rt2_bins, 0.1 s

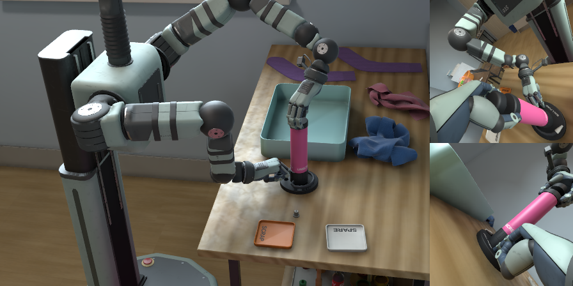R 469 105 18, 55 32 -77, 67 37 64, 0, tips 18 37 67, 14 40 105, 5 36 63, -8 34 56. L 510 121 215, 1 -1 -100, 45 90 0, 42, tips 22 -14 104, 16 -70 105, 2 -68 105, -10 -61 103. Base. Camera 831 -1401 1158, -30 79 -54, 95 31 -7

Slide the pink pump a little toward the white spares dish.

0 128 128 128 128 128 128 255 128 128 128 128 129 128 128 128 128 128 128 128 128 128 128 128 128 128 169 128 128 128 128 128 128 128 128 128 128 128 128 128 128 128
